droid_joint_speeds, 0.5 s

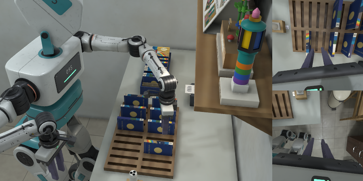R joints 96 93 -82 139 100 -99 47, 270 -350 181, 0 0 -100, 0 -100 0, 32. L joints 95 9 -97 59 98 -87 -108, 567 59 135, -1 0 -100, -40 92 0, 32. Torso joints 321. Base. Camera 841 -971 1191, -29 73 -62, 93 36 -1

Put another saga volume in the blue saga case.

[0.00, 0.00, 0.00, 0.00, 0.00, 0.00, 0.00, 0.75, -0.09, -0.42, 0.04, -0.62, -0.05, -0.02, -0.55, 0.75, 0.000, 0.000, 0.000, 0.000]
